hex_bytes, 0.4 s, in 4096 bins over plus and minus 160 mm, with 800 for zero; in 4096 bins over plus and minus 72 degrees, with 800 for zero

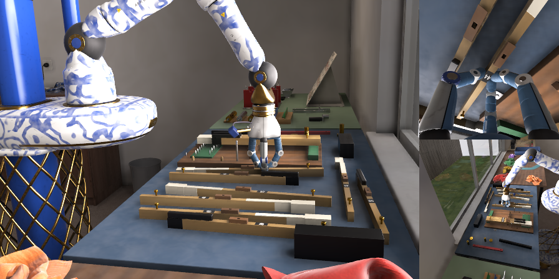R 134 350 1112, 1 100 0, 17 0 98, 7, tips 0 -15 145, 6 8 141, -5 8 141. Base. Camera 1137, -1 23 97, 100 5 0

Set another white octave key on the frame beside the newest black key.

7FE801794800800800EA58007ED8137D480F7E18238037D8800800800
